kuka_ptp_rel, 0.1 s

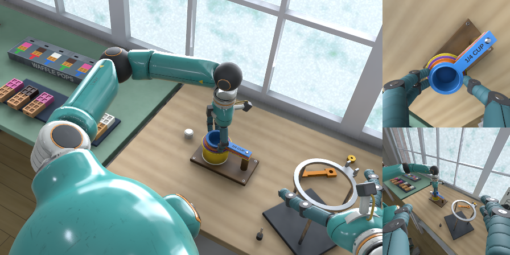R joints 46 69 46 135 -64 89 -75, 293 -226 409, 57 73 -37, 81 -57 11, 126, tips 0 -75 146, 12 74 147, -12 74 147. L joints 85 55 -59 102 -94 99 -58, 476 168 89, 2 5 -100, -53 -85 -5, 59, tips 0 39 145, 12 -38 146, -12 -37 146. Torso joints 468. Base. Camera -198 -360 988, 51 48 -71, 72 -69 5

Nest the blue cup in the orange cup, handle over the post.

L: PTP_REL {A1 0.00, A2 0.01, A3 -0.02, A4 -0.01, A5 0.00, A6 0.00, A7 -0.25}
L: GRIP(44.6)
L: SET_thumb({thumb_x 0.0, thumb_y 2.0, thumb_z 0.5})
L: SET_index({index_x 0.0, index_y -2.0, index_z 0.5})
L: SET_middle({middle_x 0.0, middle_y -2.1, middle_z 0.4})
